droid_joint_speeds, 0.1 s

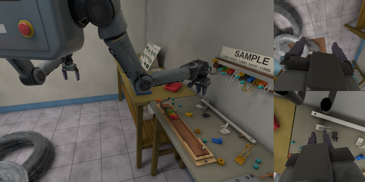R joints 15 17 59 77 -11 -75 -9, 389 -736 949, 30 -29 -91, -66 -75 1, 26. L joints 14 -4 7 90 -23 -104 17, 505 238 936, 0 0 -100, 0 -100 0, 94. Torso joints 572. Base. Camera -493 -440 1387, 88 13 -46, 15 -99 0

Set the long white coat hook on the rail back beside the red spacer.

[0.03, 0.06, -0.07, -0.18, 0.16, 0.15, 0.11, 0.72, 0.00, 0.00, -0.01, -0.01, 0.00, 0.00, 0.01, 0.00, 0.000, 0.000, 0.000, 0.00]
